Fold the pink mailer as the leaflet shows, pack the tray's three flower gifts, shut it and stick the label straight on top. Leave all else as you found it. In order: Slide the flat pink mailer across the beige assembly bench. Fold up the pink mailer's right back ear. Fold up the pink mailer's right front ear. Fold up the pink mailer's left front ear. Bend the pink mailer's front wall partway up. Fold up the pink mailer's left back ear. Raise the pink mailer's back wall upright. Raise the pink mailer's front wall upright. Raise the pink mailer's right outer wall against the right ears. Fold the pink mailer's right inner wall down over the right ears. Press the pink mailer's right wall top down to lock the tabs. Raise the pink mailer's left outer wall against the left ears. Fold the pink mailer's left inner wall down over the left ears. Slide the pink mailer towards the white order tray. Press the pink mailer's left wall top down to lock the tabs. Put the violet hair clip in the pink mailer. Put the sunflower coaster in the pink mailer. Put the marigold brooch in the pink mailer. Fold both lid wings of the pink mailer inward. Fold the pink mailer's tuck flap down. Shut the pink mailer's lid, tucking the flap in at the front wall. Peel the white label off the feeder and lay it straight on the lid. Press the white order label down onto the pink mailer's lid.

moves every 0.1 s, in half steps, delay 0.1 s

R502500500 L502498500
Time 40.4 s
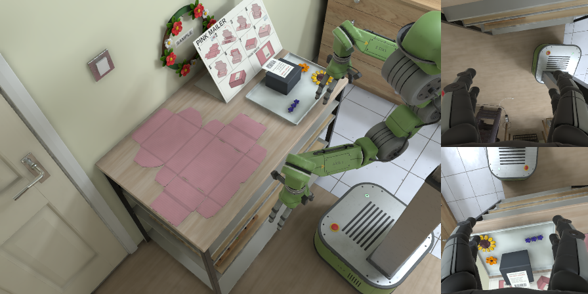C555 R584779508500600500425500433126t518426647i518574647m482574647r482426647e657732490 L534791391500600500575500566126t518574647i518426647m482426647r482574647e603744421

B499502500
B498507502
R502498498 B497515503
B495523505
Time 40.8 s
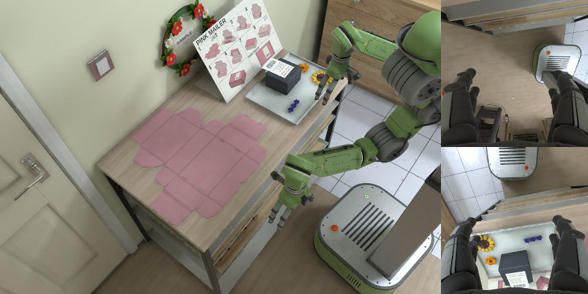C555 R583779507500600500426500433126t518426647i518574647m482574647r482426647e656732489 L533791389500600500575500567126t518574647i518426647m482426647r482574647e602744419

B492530506
B490536508
B489542509
B488548511
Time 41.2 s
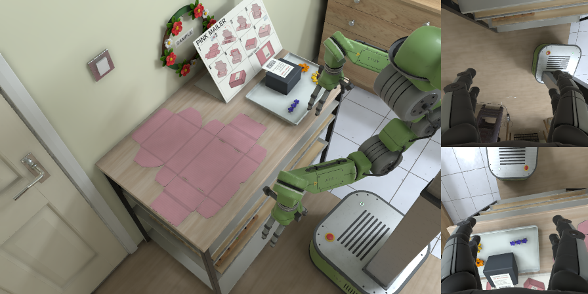C555 R573779493500600500427500432126t518426647i518574647m482574647r482426647e648732478 L526791375500600500573500568126t518574647i518426647m482426647r482574647e596744408

B487552511
B486555512
B485557513
B485559513
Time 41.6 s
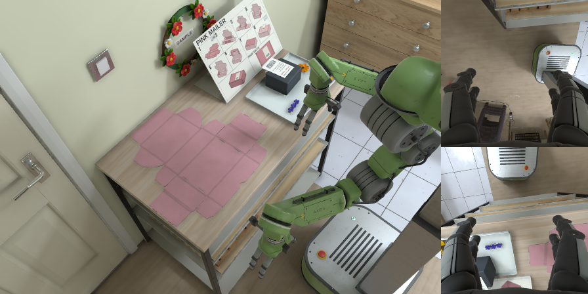C555 R558779470500600500430500429126t518426647i518574647m482574647r482426647e634732459 L515791350500600500571500571126t518574647i518426647m482426647r482574647e584744387

B485560513
B484560513
B484559513
B485557512
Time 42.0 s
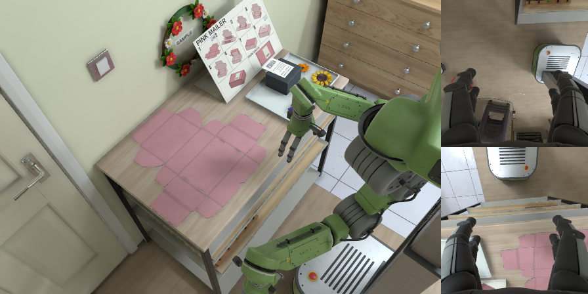C555 R542779444500600500432501426126t518426647i518574647m482574647r482426647e619732436 L503791322500600500568500574126t518574647i518426647m482426647r482574647e571744362

B487554512
B488550511
B488545510
B489540509
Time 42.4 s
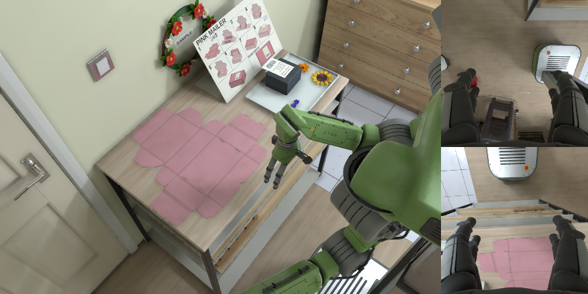C555 R528779420500600501435501424126t518426647i518574647m482574647r482426647e605732414 L494792297500600500565500576126t518574647i518426647m482426647r482574647e560744338

B491534508
B493527506
B495520504
B497513503
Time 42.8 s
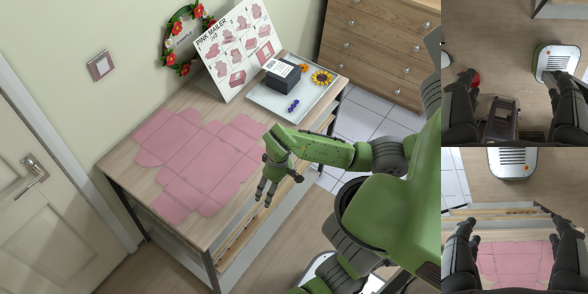C555 R521778405500600501437501423126t518426647i518574647m482574647r482426647e597732400 L489792281500600500563500577126t518574647i518426647m482426647r482574647e554744323

hold
hold
hold
hold
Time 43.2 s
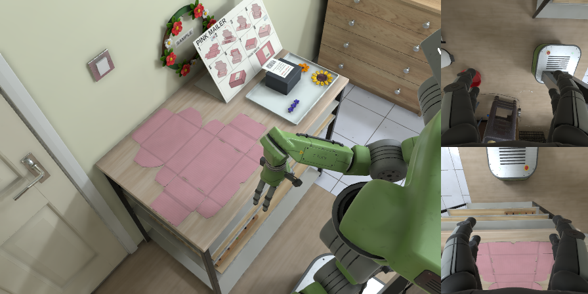C555 R520779403500600500437501422126t518426647i518574647m482574647r482426647e595732397 L489791280500600500563500578126t518574647i518426647m482426647r482574647e553744320

hold
hold
R502502498 L500504498
R502514500e500514500 L502514500e500514500
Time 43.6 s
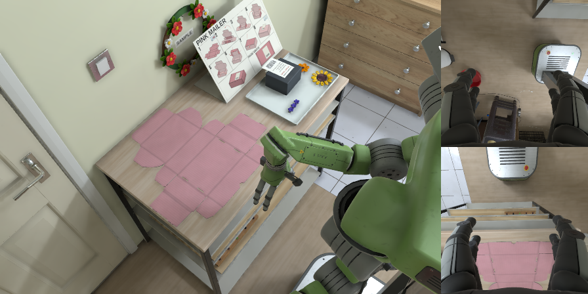C555 R520779403500600500437501422126t518426647i518574647m482574647r482426647e595732397 L489791279500600500563500578126t518574647i518426647m482426647r482574647e553744320

R502530502e500530500 L504528502e500530500
R504544502e500542500 L504542502e502542500
R502552502e502548500 L502550502e502546500
R502548500e500548500 L502548500e500546500
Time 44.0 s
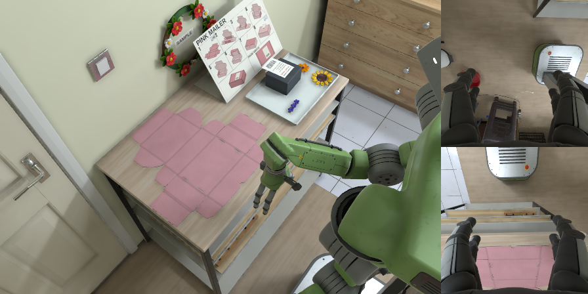C555 R520786403500600500437500422126t518426647i518574647m482574647r482426647e595738397 L489799279500600500563500578126t518574647i518426647m482426647r482574647e553749320

R502542500e500546500 L502542500e500544500
R502542500e500544500 L502542500e500544500
R502540500e500542500 L502538500e500544500
R502528500e500534500 L502526500e498538498
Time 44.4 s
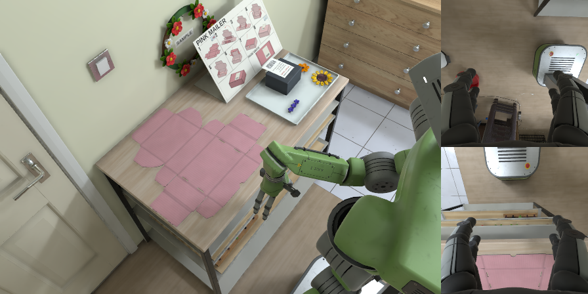C555 R520797403500600500437501422126t518426647i518574647m482574647r482426647e595748397 L489809280500600500563500578126t518574647i518426647m482426647r482574647e553759320

Re500518500
hold
hold
hold
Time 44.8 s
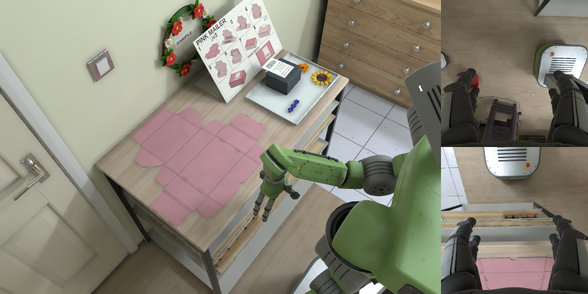C555 R520799403500600500437500422126t518426647i518574647m482574647r482426647e595752397 L489811280500600500563500578126t518574647i518426647m482426647r482574647e552764320

L502500500
R500502508502496500500t500503500i500497500m500497500r500503500 L496500502500502502500t500497500i500504500m500504500r500496500
R494506536512484503500t500509500i500491500m500491500r500509500 L475500513502512504500t500491500i500509500m500509500r500491500
R488510573526468507500t500512500i500488500m500488500r500512500 L449498529505524510500t500488500i500512500m500512500r500488500
R480510611542450504500t500510500i500489500m500489500r500511500 L423496550507538514500t500490500i500511500m500511500r500489500
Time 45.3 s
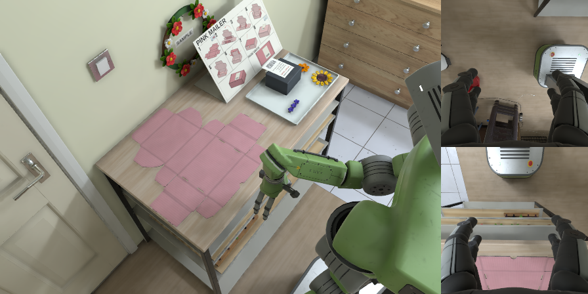C555 R519800407499600504441503419123t518430647i518570647m482570647r482430647e595753397 L486812281499600501566500575123t518570647i518431647m482431647r482569647e552765319

R473506642554436499500t500507500i500489500m500489500r500511500 L406492569509548518500t500493500i500511500m500511500r500489500
R472494654564426493500t500505500i500489500m500489500r500511500 L396490588509554520500t500494500i500511500m500511500r500489500
R476482655569424484500t500505500i500489500m500489500r500511500 L397488598509556522500t500495500i500511500m500511500r500489500
R476468647571426476500t500506500i500489500m500489500r500511500 L403484605511556521500t500494500i500511500m500511500r500489500
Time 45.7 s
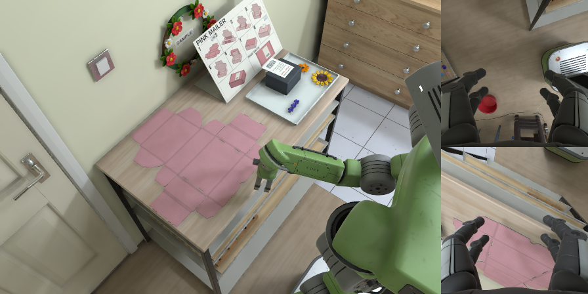C555 R513800436491592538482536408097t518442647i518555647m482555647r482445647e594754398 L467811295489599508587505549097t518558647i518445647m482445647r482555647e544765316

R477458637572428468500t500507500i500489500m500489500r500511500 L412480613511556521500t500493500i500511500m500511500r500489500
R476448623574432460500t500508500i500489500m500489500r500511500e500500508 L422478616511554521500t500492500i500511500m500511500r500489500e450502505
R474442612576436452500t500509500i500489500m500489500r500511500 L430478620511554521500t500491500i500512500m500512500r500488500e452502511
R469436598577440446500t500509500i500488500m500488500r500512500e498502504 L438476623509554522500t500491500i500512500m500512500r500488500e451500515
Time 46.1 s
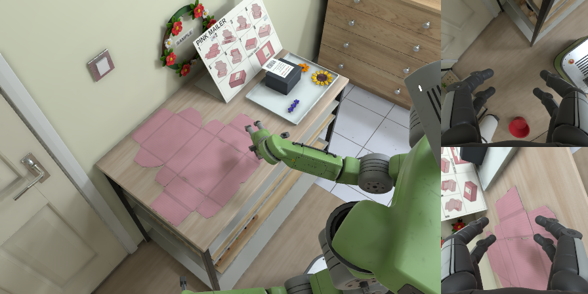C555 R507791467480566572539573444076t518450647i518542647m482542647r482458647e594755400 L446807320481596521598517511075t518550647i518458647m482458647r482542647e533765316

R466434586577444442500t500509500i500488500m500488500r500512500 L446476623507552520500t500491500i500512500m500512500r500488500
R460434570575448438500t500509500i500487500m500487500r500513500 L452478623507550520500t500491500i500512500m500512500r500488500
R455438556575452436500t500512499i500487499m500487499r500513499 L460478622507548520500t500488500i500513500m500513500r500487500
R448446543575456434500t500512499i500487499m500487499r500513499 L468480618505546520500t500488500i500513500m500513500r500487500
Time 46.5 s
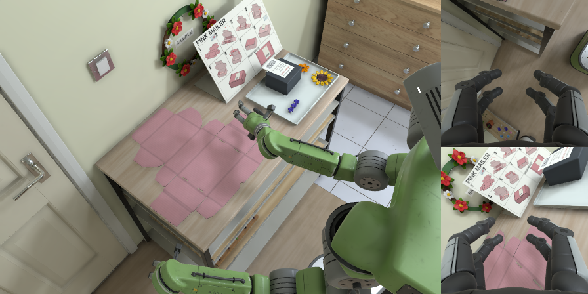C555 R499777486467533589581558509050t518461647i518528647m482528647r482472647e592755403 L434802347479592534592531474050t518538647i518472647m482472647r482528647e522764320

R444452531575458432500t500512500i500494500m500494500r500506500 L472480614503546520500t500487500i500506500m500506500r500494500
R437460519574458430500t500512500i500495500m500495500r500505500 L476482609501544520500t500487500i500505500m500505500r500495500
R433470512574460430500t500511500 L479486603501542520500t500496499i500503499m500503499r500497499
R428484504572462430500t500503499i500492498m500492498r500508498 L481488599499542522500t500491496i500516494m500516494r500484494
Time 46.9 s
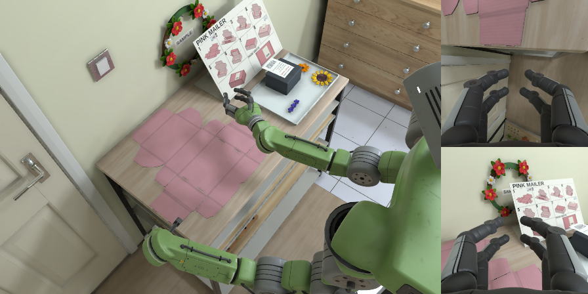C555 R486766494448506585585494552024t518477647i518517647m482517647r482483647e588755407 L427799372480588543572543446023t518522647i518483647m482483647r482517647e513761328

R426496498570462430500t500512495i500478491m500478491r500522491 L483490593497542522500t500496500i500501500m500501500r500499500
R428508494568462430500t500501500i500499500m500499500r500501500 L484494585495540522500t500496499i500505498m500505498r500495498
R429520490566462430500t500508498i500493497m500493497r500507497 L486496579493538522500t500489496i500513494m500513494r500487494
R433534489564460429500t500498503i500512504m500509503r500491503 L488498573491538522500t500499501i500496502m500496502r500505502
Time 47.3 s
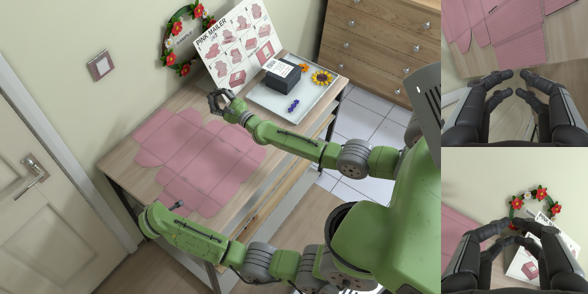C555 R468765493427498568549428550000t518487644i518503642m482506644r482494644e581754413 L423797393480586547545550426010t518516646i518489645m482489645r482510645e506757336

R441544491562460429500 L487500565489536523500i500492503m500492503r500508503
R452552493558460431500 L485502559487536523500
R460558494554458429500m500503501r500497501 L485504553485536525500
R474562499552456429500 L484506545483536525500
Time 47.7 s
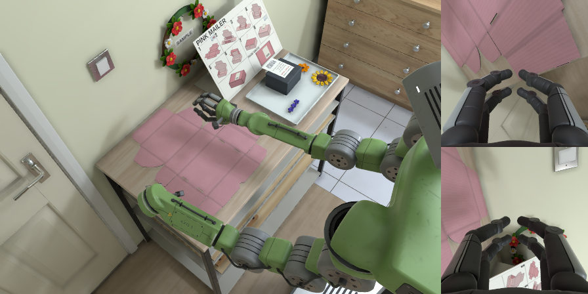C555 R455775491413514547492401514012t518486647i518514646m482514646r482486646e574751420 L419798408479587546514549414011t518514646i518487646m482487646r482513646e500752344

R490562507548456429500e458454544 L486506539481536525500
R507562512544458430500 L486506535481536525500
R521558517542458428500 L486508531479536523500
R539554524538458426500 L485506527477536523500
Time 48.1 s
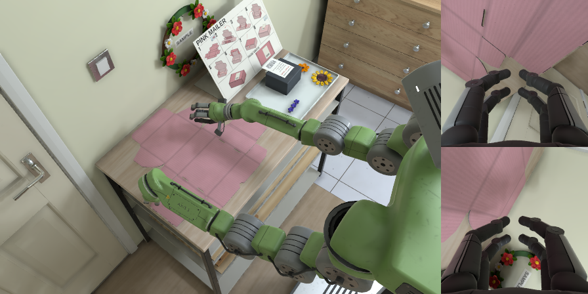C555 R451790492416546530446422468013t518485647i518515646m482515647r482485647e565742429 L415800417475588540481536409013t518515647i518486646m482485646r482515646e497747351

R556542533534460426500 L485506521477538525500
R574530538530462426500 L487506517477538523500
R580518540526466431500 L489504515477534521500
R572506534519476445500 L493500510481528517500
